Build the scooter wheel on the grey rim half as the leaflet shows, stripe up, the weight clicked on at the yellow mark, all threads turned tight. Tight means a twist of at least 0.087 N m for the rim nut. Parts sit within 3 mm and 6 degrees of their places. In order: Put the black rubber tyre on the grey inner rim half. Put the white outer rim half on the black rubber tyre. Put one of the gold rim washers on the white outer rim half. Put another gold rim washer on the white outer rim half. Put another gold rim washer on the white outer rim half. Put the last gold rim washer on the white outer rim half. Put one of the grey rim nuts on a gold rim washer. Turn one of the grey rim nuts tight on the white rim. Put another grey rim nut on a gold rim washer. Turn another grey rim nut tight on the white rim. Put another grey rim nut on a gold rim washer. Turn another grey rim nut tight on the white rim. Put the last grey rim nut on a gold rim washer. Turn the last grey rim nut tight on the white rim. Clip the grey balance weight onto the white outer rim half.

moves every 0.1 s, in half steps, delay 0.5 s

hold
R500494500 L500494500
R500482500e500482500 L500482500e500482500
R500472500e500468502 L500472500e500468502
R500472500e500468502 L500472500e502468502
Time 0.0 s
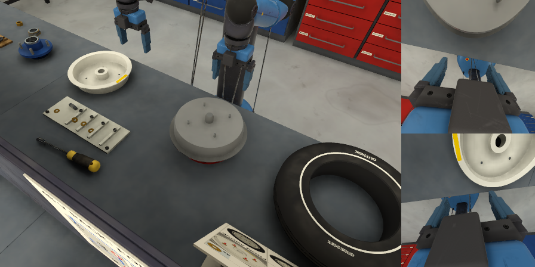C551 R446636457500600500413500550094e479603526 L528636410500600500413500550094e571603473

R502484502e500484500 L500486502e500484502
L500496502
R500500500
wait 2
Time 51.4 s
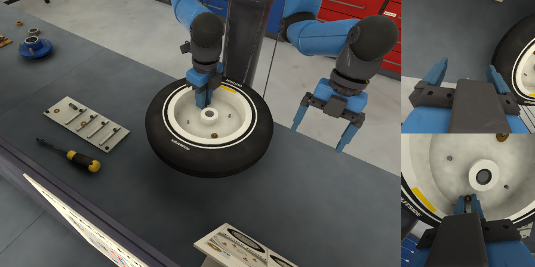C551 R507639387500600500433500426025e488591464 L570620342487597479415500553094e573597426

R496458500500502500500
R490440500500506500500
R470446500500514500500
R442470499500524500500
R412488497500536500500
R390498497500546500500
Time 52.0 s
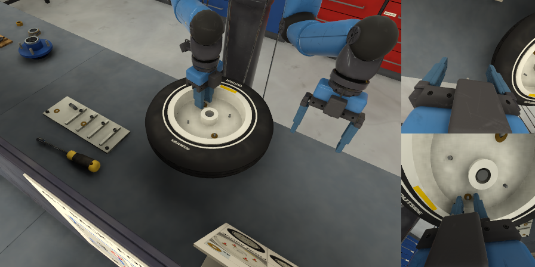C551 R507637388500600500433500426027e488591464 L570620341487597479415500553094e573597426

R380500497500552500500
R378500497500554500500
R376502495500554500500
R378508495500552500500
R378522495502552502500
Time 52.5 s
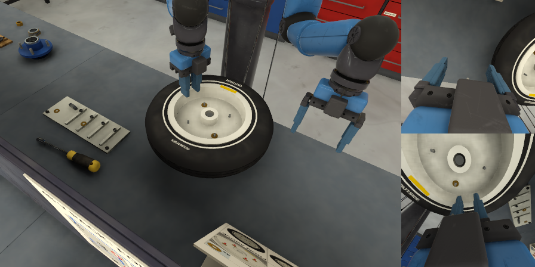C551 R494626387500600500420500440027e485591463 L570620341487597479415500553094e573597426

R376544497502552502500
R376566497500552502500
R378580495500554502500
R384584497500552502500
R392582497500546502500
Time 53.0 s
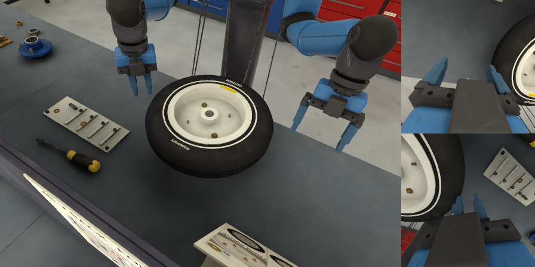C551 R461627386501600500401501485027e474590462 L570620341487597479415500553094e573597426

R414568497498536502500
R442546497498524502500
R470526498498514502500
hold
R500500500
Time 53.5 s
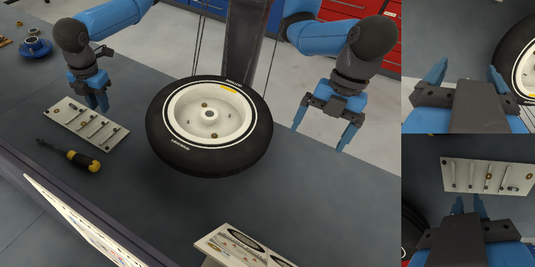C551 R427645385501600501406501535027e461586457 L570620341487597479415500553094e573597426

R500498500500500500500
hold
hold
R500504498
R500506498
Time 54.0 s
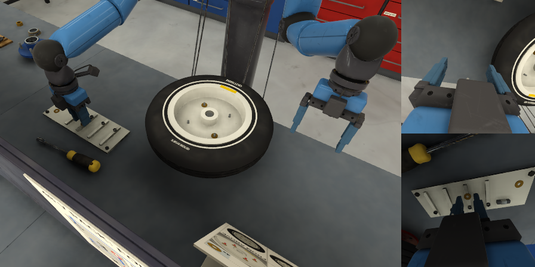C551 R413656385500600500416500554027e453581452 L570620341487597479415500553094e573597426

R500510498
R502512498
R502510498500498502500
R500508498
hold
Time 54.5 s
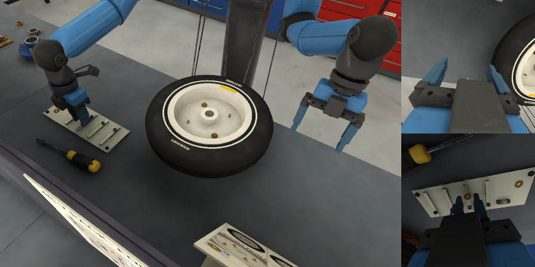C551 R413657385501600500416500554027e453580452 L570620341487597479415500553094e573597426

hold
R500500500500500500473
hold
hold
hold
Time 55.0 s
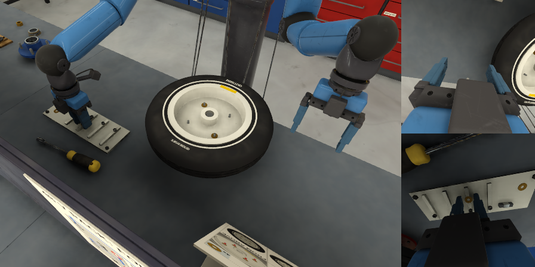C551 R413659384500600500415500553027e453580451 L570620341487597479415500553094e573597426

hold
hold
hold
hold
R500484500
R504464500
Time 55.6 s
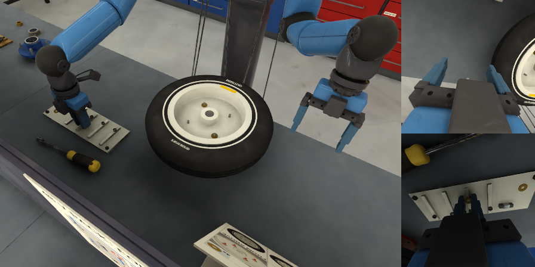C551 R413660384500600500415500553017e453579450 L570620341487597479415500553094e573597426

R522438500
R546418500
R574408495
R600406493
R614414491
R622428491
R624454491
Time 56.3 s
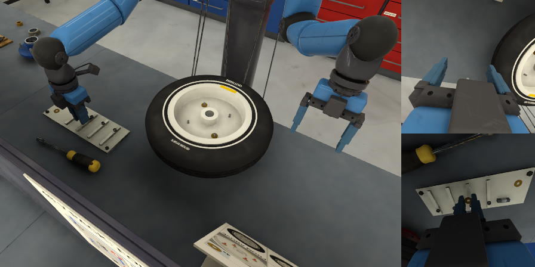C551 R416650384500600500415500553017e457583454 L570620341487597479415500553094e573597426

R622480491
R622494491500500498500
R624498491
R624500491
R622500491
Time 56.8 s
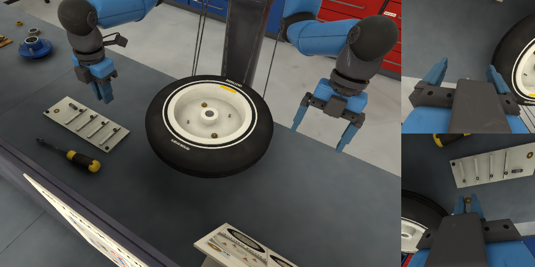C551 R442628382499600500415499553017e467587456 L570620341487597479415500553094e573597426

R622500491
R622498491
R622500491
R620500491
R612502491
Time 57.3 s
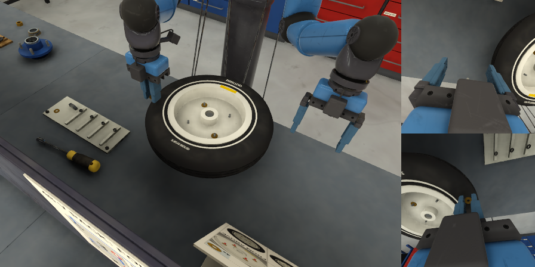C551 R478626379499600500415499553017e481588456 L570620341487597479415500553094e573597426

R600506491
R572514495
R542520498
R518514498
hold
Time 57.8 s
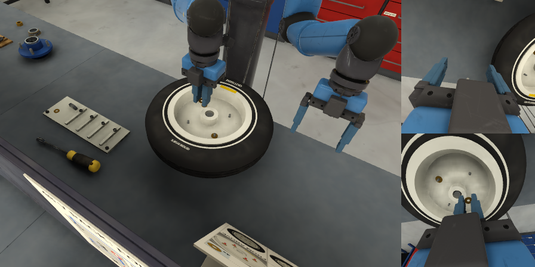C551 R511626377499600500415499553017e494584451 L570620341487597479415500553094e573597426

hold
hold
R500506502
R500512500
R498520500
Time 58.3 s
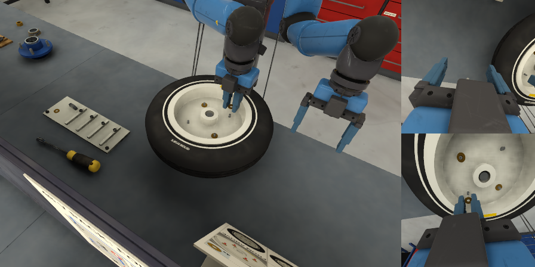C551 R525629375500600500415500553017e498582450 L570620341487597479415500553094e573597426

R498524500
R498526502
R500524502
R500520500
R500514500
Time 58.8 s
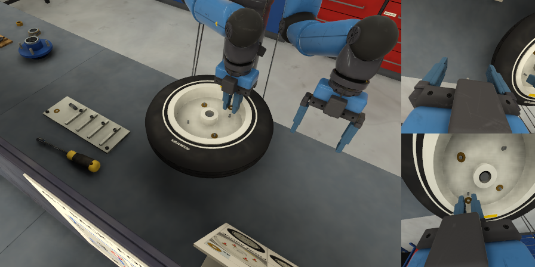C551 R525631375500600500415500553017e498582450 L570620341487597479415500553094e573597426

R500510500
R500506500
hold
hold
R500502500500500500510
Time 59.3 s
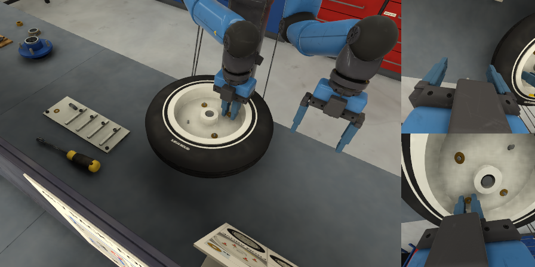C551 R525638376500600500415500553017e498583451 L570620341487597479415500553094e573597426

hold
hold
hold
R500492502
R500476502
R494456500
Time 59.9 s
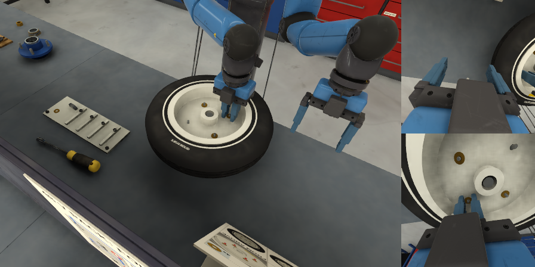C551 R525639375500600500415500553017e498583450 L570620342487597479415500553094e573597426

R486440502
R466446506500502500500
R436472513500504500500
R404492517500504500500
R384498519500504500500
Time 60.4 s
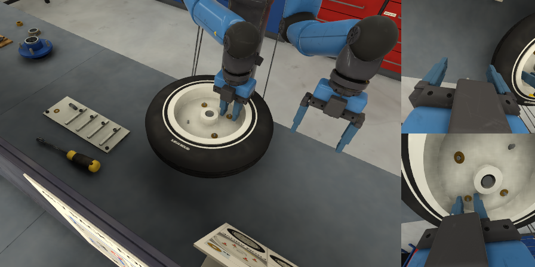C551 R525636376500600500415500553027e498583451 L570620341487597479415500553094e573597426

R374500521502504500500
R374502523502504500500
R374502523500504502500
R374500521500506502500
R374500521500506502500
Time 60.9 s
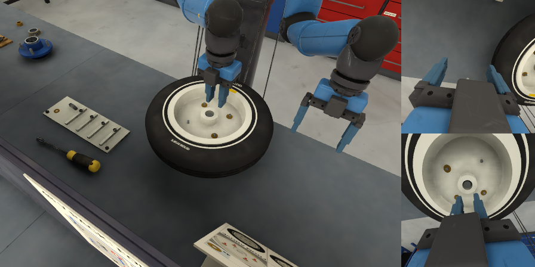C551 R508626378500600499417501555027e489587455 L570620341487597479415500553094e573597426

R374500523500504502500
R372500523500504502500
R372500521500506500500
R374502521
R374504521502504502500
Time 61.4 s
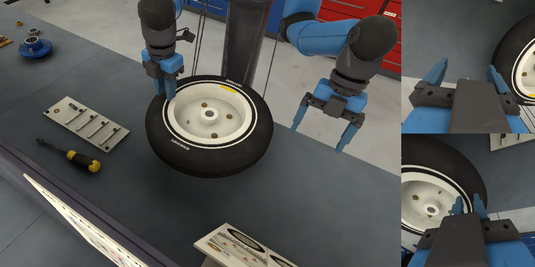C551 R474626384501600500419501559027e477590462 L570620341487597479415500553094e573597426

R374520521502506502500
R372542521500506502500
R372566523500504502500
R374580521500504502500
R378588521500504502500
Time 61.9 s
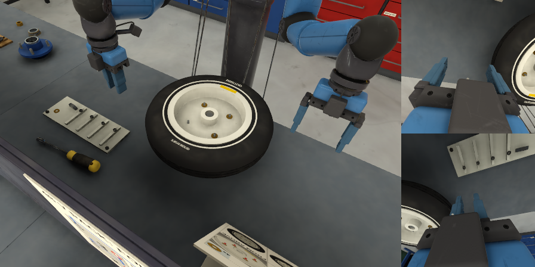C551 R443626390501600499421502562027e468590463 L570620341487597479415500553094e573597426

R386586519498504502500
R408572515498504502500
R438548511
R468526504
R490510500
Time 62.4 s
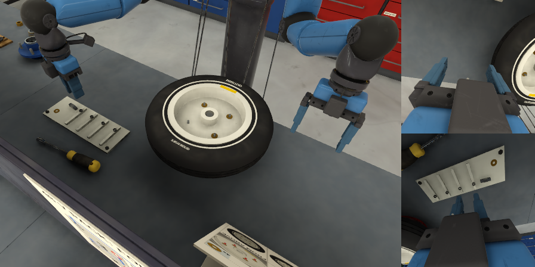C551 R405642397501600500425501566027e451584460 L570620342487597479415500553094e573597426

hold
hold
R500500500
R498502500
R498506500
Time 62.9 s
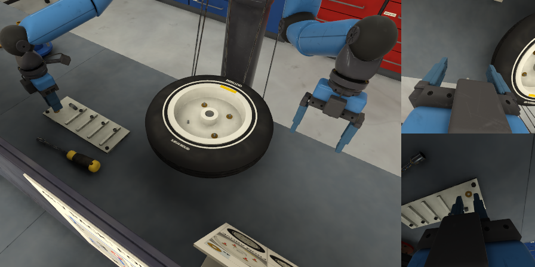C551 R387657400501600500426501567027e440576455 L570620341487597479415500553094e573597426

R500512500
R500518500
R500516498500502502500
R500512498
R500508498
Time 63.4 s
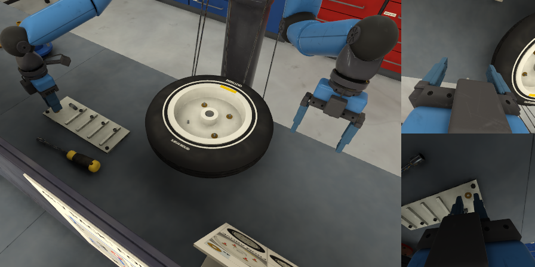C551 R387657400500600500426500567027e440576456 L570620341487597479415500553094e573597426

R500504500
hold
hold
R500502500500500500473
hold
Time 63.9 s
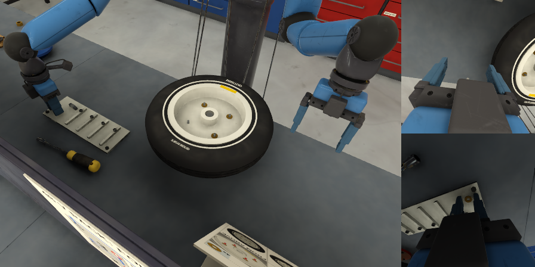C551 R386661400500600500426500568027e438574454 L570620341487597479415500553094e573597426

hold
hold
hold
hold
hold
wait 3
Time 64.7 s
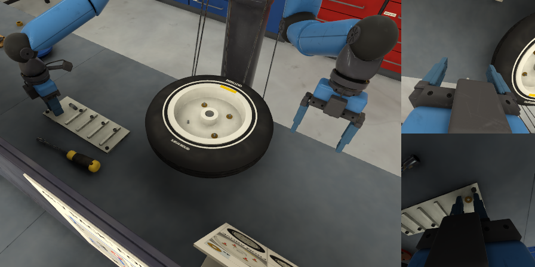C551 R386661400500600500426500568027e438574454 L570620342487597479415500553094e573597426

R500488502
R502468500
R512440496
R528418492
R556408485
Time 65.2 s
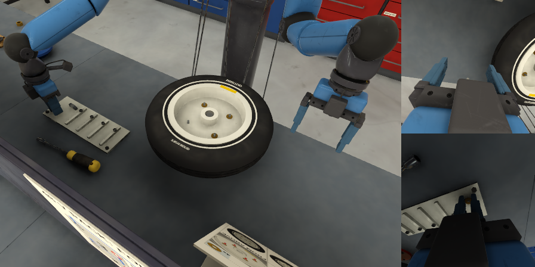C551 R386661399500600500426500568016e438574454 L570620341487597479415500553094e573597426

R582406479
R604412473
R614422469502500498500
R618446467
R620472467
